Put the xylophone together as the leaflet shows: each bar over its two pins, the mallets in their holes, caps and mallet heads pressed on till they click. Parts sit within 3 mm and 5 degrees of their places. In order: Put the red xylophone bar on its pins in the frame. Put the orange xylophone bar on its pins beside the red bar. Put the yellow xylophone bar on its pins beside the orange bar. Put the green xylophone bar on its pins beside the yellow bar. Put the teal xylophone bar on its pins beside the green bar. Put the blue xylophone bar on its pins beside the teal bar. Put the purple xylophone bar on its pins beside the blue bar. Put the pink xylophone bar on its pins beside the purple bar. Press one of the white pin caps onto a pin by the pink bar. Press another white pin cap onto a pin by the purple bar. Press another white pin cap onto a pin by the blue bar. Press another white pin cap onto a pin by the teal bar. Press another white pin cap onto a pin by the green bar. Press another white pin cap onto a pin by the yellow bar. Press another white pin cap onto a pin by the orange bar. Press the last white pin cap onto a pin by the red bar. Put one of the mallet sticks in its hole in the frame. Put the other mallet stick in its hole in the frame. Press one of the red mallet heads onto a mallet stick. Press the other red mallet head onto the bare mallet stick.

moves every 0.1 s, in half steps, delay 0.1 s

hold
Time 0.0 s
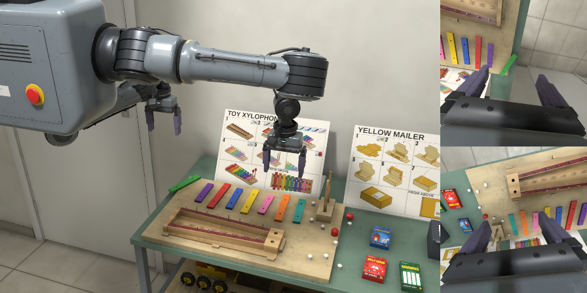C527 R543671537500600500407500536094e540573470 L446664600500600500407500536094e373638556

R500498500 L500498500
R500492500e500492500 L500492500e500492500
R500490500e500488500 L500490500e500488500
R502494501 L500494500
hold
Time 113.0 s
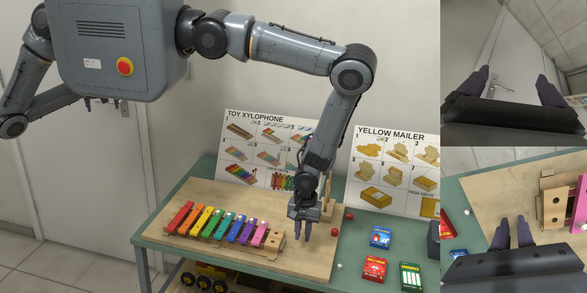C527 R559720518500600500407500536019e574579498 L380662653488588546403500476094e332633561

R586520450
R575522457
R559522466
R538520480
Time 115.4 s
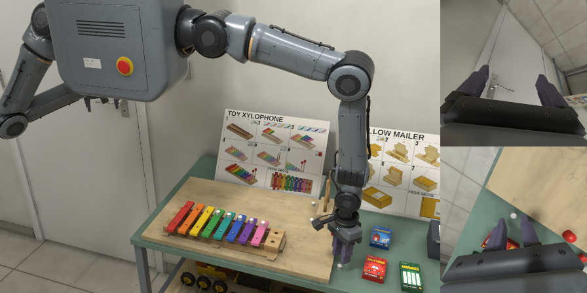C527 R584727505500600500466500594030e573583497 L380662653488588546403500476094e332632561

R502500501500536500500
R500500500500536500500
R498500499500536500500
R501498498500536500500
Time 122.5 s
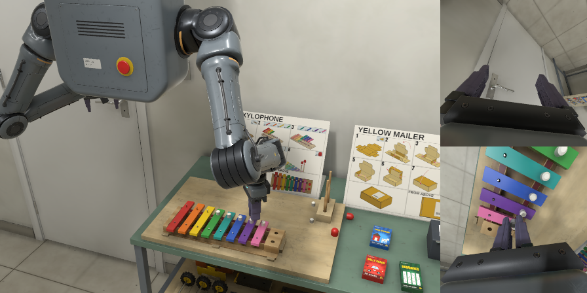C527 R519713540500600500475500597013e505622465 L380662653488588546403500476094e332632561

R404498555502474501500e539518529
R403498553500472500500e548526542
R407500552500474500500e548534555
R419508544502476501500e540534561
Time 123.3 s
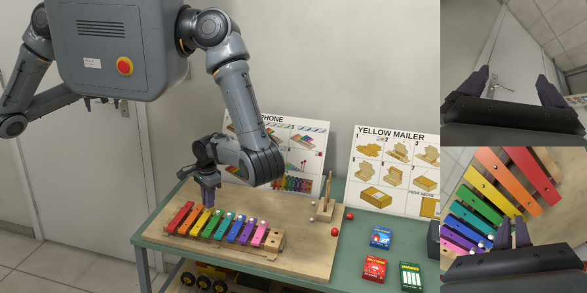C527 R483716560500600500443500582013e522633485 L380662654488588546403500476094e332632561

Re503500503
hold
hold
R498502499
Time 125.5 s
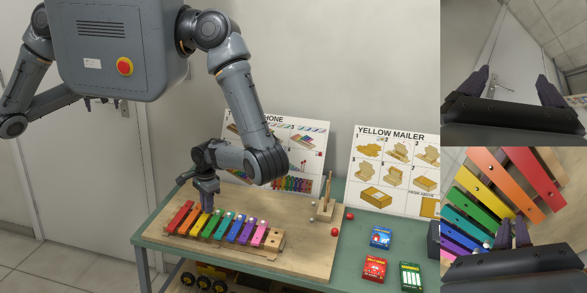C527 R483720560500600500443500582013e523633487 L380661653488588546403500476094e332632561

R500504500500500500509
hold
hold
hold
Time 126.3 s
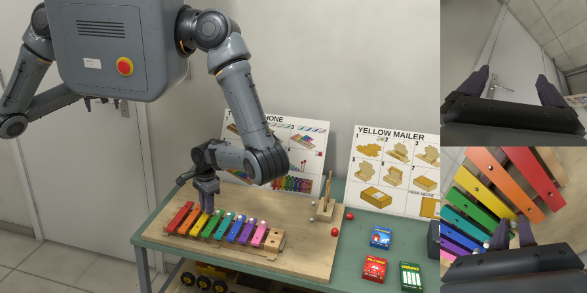C527 R483720560500600500443500582022e524633487 L380662653488588546403500476094e332632561

R531462498500498500500
R561462497501494498500
R586480493504490495500e481482467
R602500493504488495500e507484480
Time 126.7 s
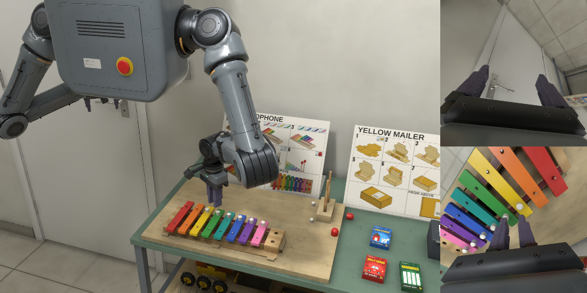C527 R492713559501600501440499580026e517631480 L380662653488588546403500476094e332632561

R609508494504488495500
R606510494504490495500
R606512494504490495500
R606512494504488495500e554478502
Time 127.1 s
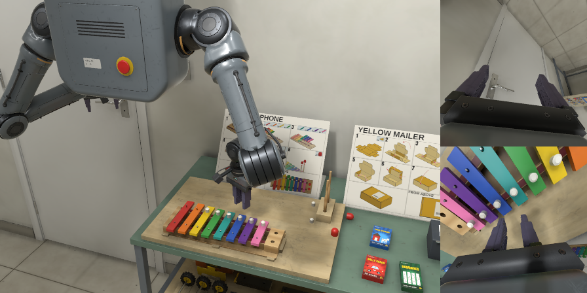C527 R518715558504600505433499574030e522627476 L380662653488588546403500476094e332632561

R606510494504488495500
R609510494505488494500
R606512494504488495500
R606512494504488495500
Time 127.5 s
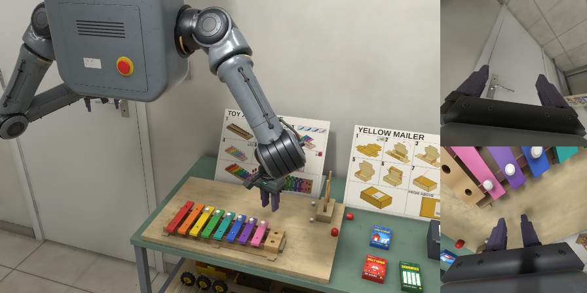C527 R539717557507599509427499568030e532622477 L380662653488588546403500476094e332632561

R606510494504490495500
R602510493504490495500
R590514494504490495500
R575516496504490495500
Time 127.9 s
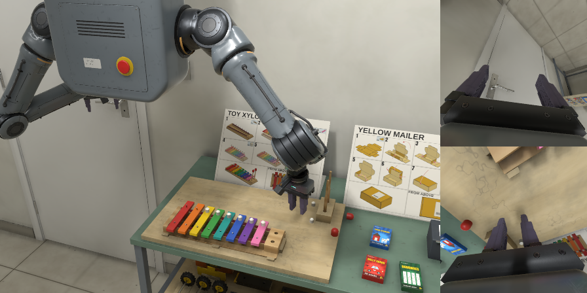C527 R562720556509599512421499562030e540618479 L380662653488588546403500476094e332632561

R547516498
R523516498
hold
R501504498
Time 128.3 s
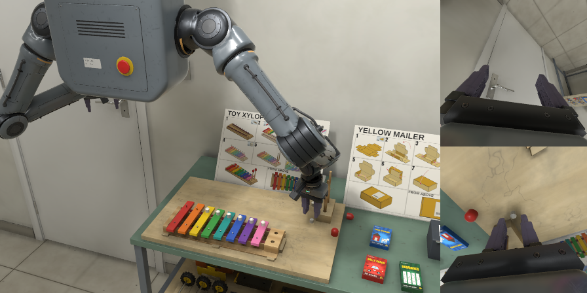C527 R571723556510599514419500559030e544618482 L380662653488588546403500476094e332632561

hold
hold
R497516503
R497534503
R496538502
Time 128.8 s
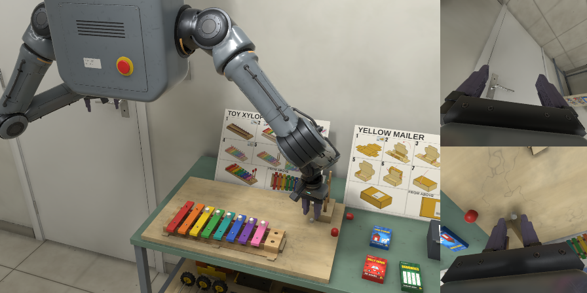C527 R571726556510599514419500559030e543620484 L380662653488588546403500476094e332632561

R497532500
R500518500
hold
hold
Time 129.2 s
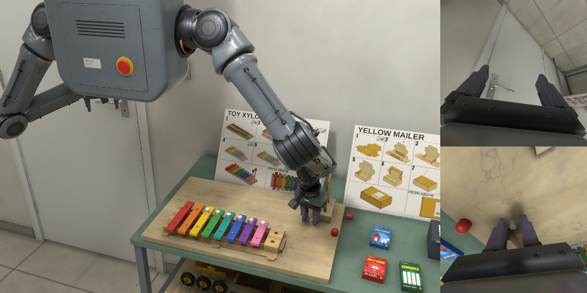C527 R571732556510599514419500559030e542622486 L380662653488588546403500476094e332632561

R501500498500500500470
hold
hold
hold
hold
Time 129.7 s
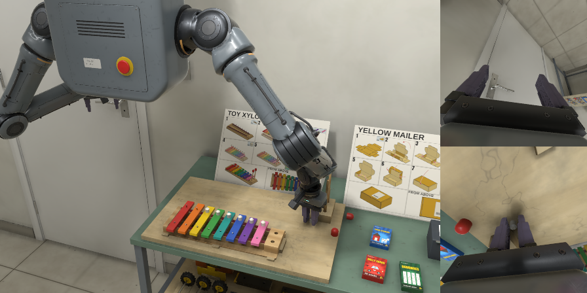C527 R571732556510599514419500559014e542622486 L380662653488588546403500476094e332632561

hold
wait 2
R497486500
R492472501
R463468502e500486479
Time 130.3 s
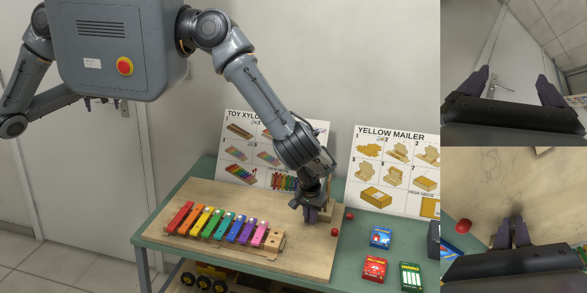C527 R570730556510599514419500559013e542621485 L380661653488588546403500476094e332632561

R431470506500504500500e487490473
R408476508
R399482510500504500500
R397484511500506500500
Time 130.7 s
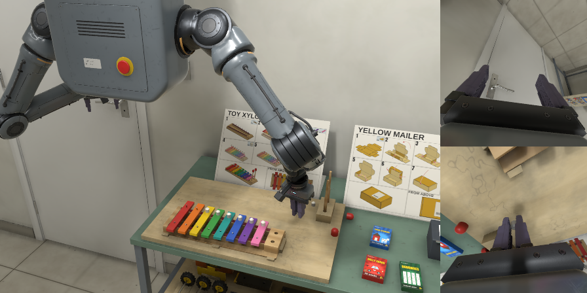C527 R557724557510599514420500560013e539619479 L380661653488588546403500476094e332632561

R399486510500506500500
R397486508500504500500
R397486508500504500500
R397484508500506500500e481506494
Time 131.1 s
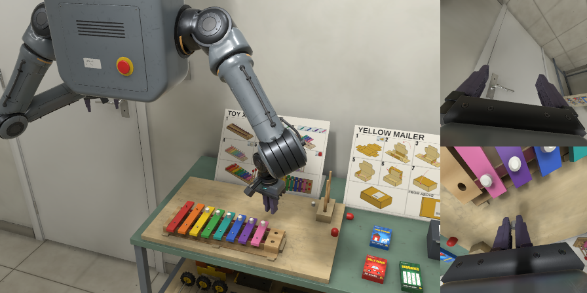C527 R534720559511599513423500563013e531621475 L380662653488588546403500476094e332632561

R396486510
R397486511500504500500
R397484511503506500500
R396484510
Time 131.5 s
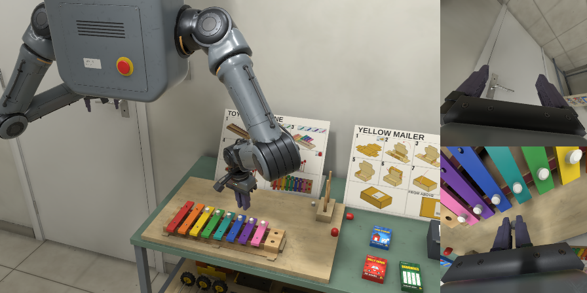C527 R511717561511599512425500566013e528623476 L380662653488588546403500476094e332632561

R400486508500504500500
R401488509499506502500e514542581
R404490506499506502500e498548594
R414498502e489546594
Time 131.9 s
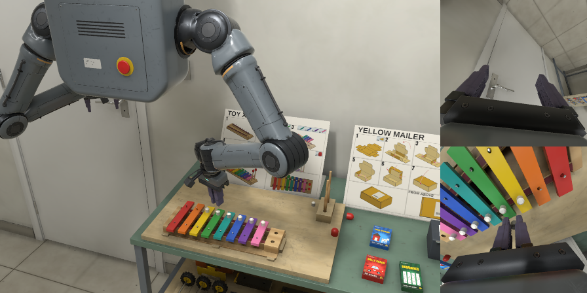C527 R489714563512598513428500569013e534630490 L380662653488588546403500476094e332632561

R429510502500502500500e483536583
R455518503500502500500e476524546
R477520502e475512505
R491514498e484504488
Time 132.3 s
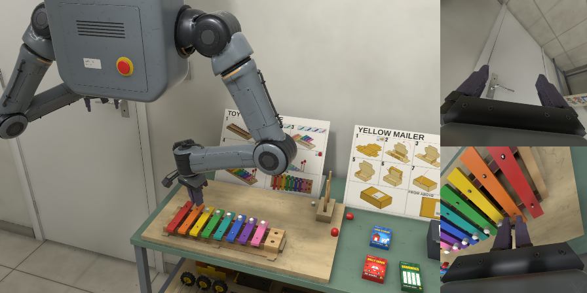C527 R474715563512598513429500571013e531638506 L380661653488588546403500476094e332632561

Re492500493
R502500501
hold
hold
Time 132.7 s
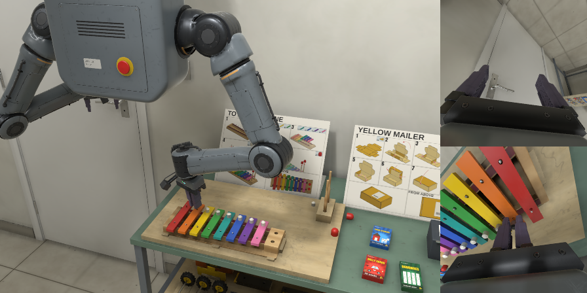C527 R473717563512599512429500571013e529638504 L380661653488588546403500476094e332633561

R498502499
R498504499
R498508499
R500512500
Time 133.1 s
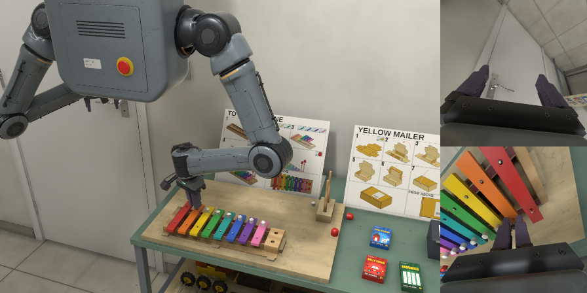C527 R473718563512599512429500571013e528638504 L380662653488588546403500476094e332633561

R500514500
R500514500
R502514501
R502512501
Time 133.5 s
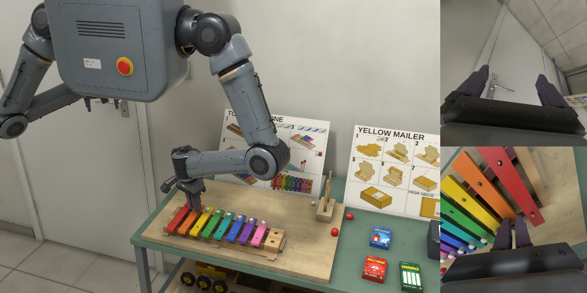C527 R473721563512599512429500571013e526639502 L380662653488588546403500476094e332633561

R502512501
R502510501
R502502501
R500492500
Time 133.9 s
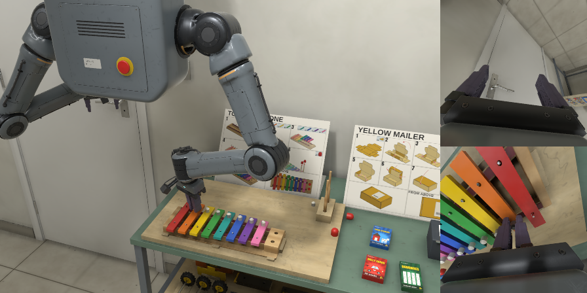C527 R473721563512599512429499571013e526639501 L380662653488588546403500476094e332632561

hold
R500494500
hold
hold
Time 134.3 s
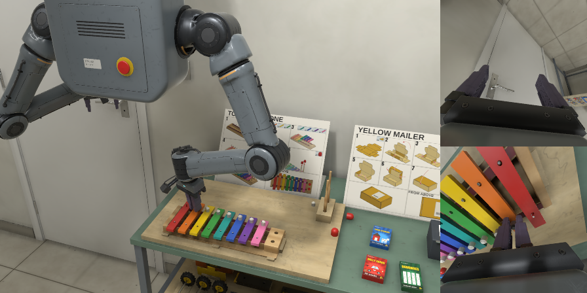C527 R473720563512599512429500571013e526639502 L380661653488588546403500476094e332633561

hold
R500500503
R502504501500500500510
R500504500
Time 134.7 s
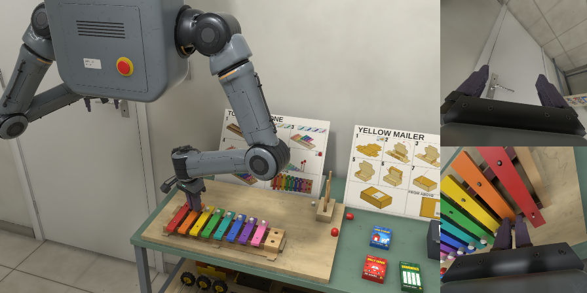C527 R473720563512599512429500571013e526639501 L380661653488588546403500476094e332633561

hold
hold
R500498500
R500486500
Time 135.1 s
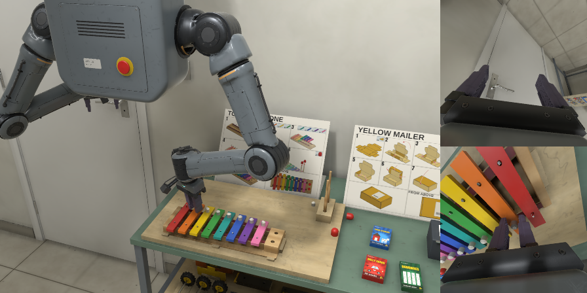C527 R473721563512599512429500571023e526639501 L380661653488588546403500476094e332633561

R506474500500502500507
R527464505500506500500
R552460508500512500500
R572474512500518500500
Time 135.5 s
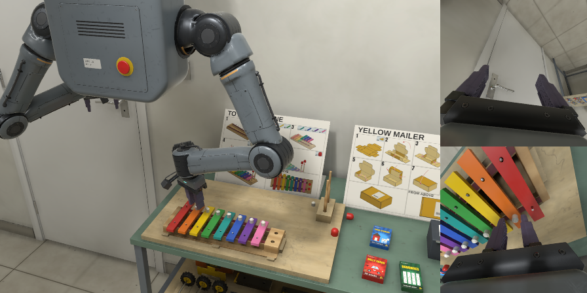C527 R475715563512599512431500572030e530637504 L380662653488588546403500476094e332633561

R583496514500520500500
R587506513500522500500
R592508514500522500500
R597510516501522498500
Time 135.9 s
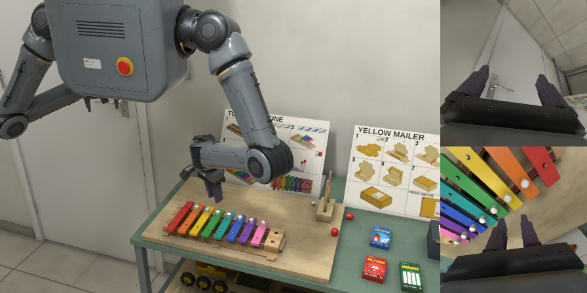C527 R492713567513599510443499582030e524633487 L380662653489588546403500476094e332633561

R602510514500524497500
R603510516500526497500
R605510517501526498500
R603508516500524500500
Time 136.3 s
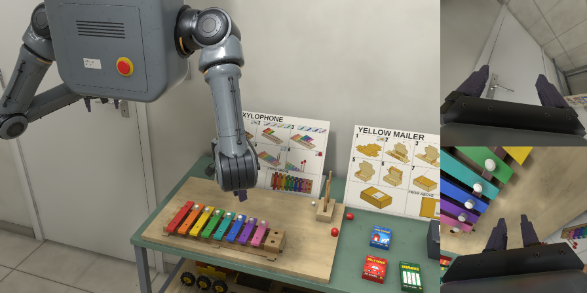C527 R515715570516599507458500591030e503635481 L380662653488588546403500476094e332633561

R603508516500524500500
R603508519501524498500
R602508517501524498500
R600508516500526500500
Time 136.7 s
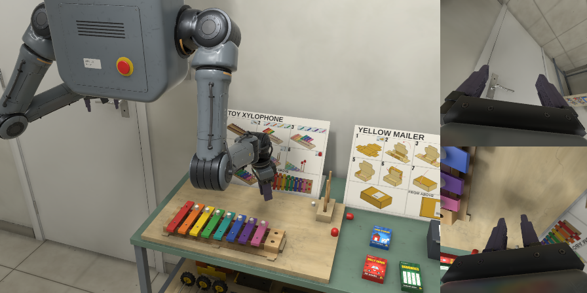C527 R537717574516599504476500597030e490641493 L380661653488588546403500476094e332632561

R600508516498526499500
R602508517498524499500
R603508516500524500500
R592510514501524498500
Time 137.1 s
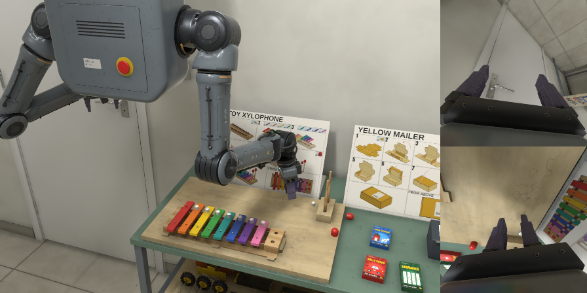C527 R560719578517599501495500600030e494646509 L380661653488588546403500476094e332632561

R575512512500520497500e551502542
R553514506498514499500e542498528
R531516504
R511514502
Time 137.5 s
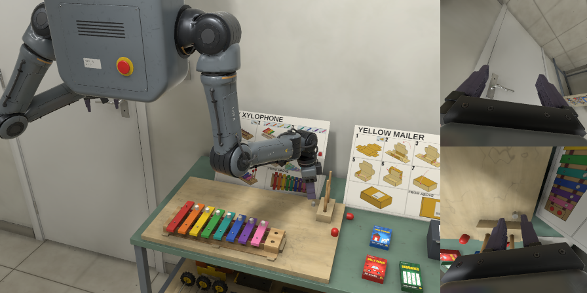C527 R576722581517599498510500599030e504647520 L380662653488588546403500476094e332632561

hold
hold
hold
R500518500
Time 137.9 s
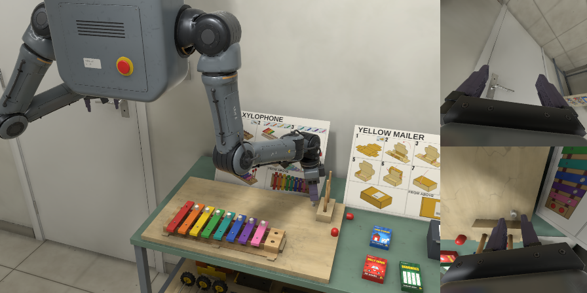C527 R578723581517599498511500599030e505647521 L380662653488588546403500476094e332632561

R502534501
R502536501
R502530501
R500518500
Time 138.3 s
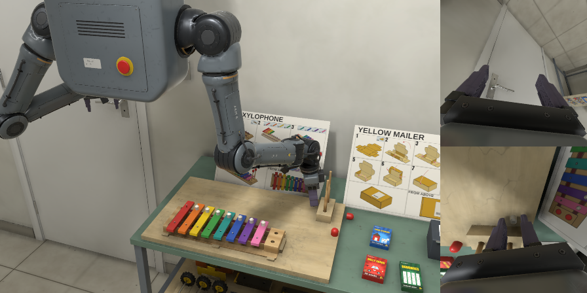C527 R578730581517599498510500599030e506647523 L380662653488588546403500476094e332632561

hold
hold
R500500500500500500470
hold
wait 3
